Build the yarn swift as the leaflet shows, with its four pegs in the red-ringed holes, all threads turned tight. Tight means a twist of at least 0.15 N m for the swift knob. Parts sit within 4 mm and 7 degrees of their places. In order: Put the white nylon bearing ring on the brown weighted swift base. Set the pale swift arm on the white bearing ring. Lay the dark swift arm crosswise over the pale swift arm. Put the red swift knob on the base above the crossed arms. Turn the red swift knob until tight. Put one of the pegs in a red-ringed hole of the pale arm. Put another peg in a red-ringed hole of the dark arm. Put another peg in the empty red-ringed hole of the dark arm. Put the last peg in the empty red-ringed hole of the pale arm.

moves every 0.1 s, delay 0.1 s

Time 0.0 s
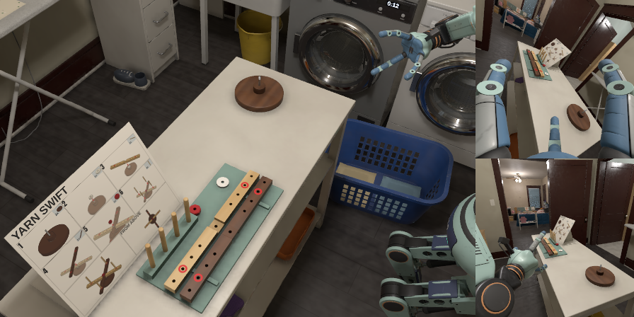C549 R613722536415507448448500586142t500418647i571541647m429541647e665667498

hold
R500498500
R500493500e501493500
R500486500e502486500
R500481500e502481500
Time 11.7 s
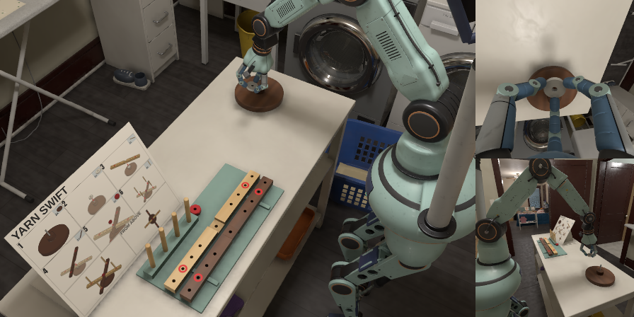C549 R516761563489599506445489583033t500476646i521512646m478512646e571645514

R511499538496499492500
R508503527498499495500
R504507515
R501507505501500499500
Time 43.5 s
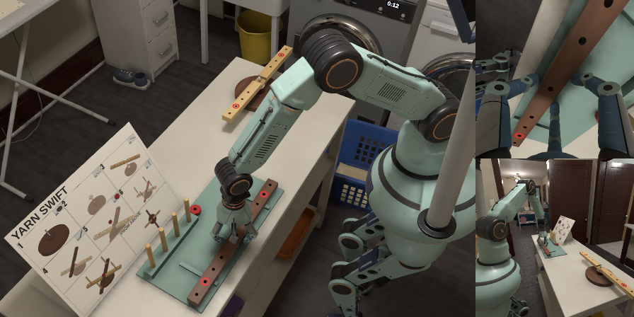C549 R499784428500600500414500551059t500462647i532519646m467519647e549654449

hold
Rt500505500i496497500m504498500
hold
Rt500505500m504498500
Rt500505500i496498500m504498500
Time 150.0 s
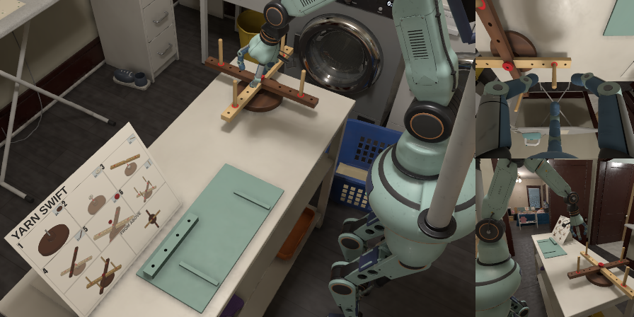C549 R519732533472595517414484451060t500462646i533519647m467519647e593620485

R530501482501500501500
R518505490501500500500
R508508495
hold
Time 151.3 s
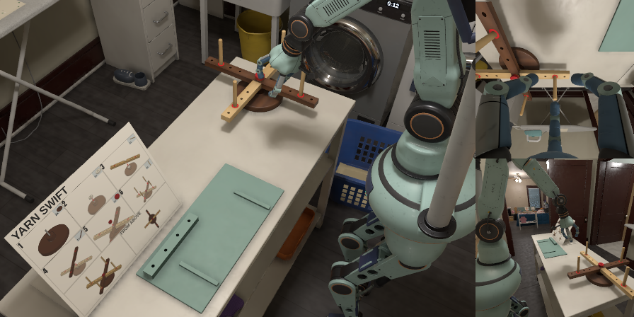C549 R528735528472594518414484451060t500462646i533519647m467519647e599618480

done
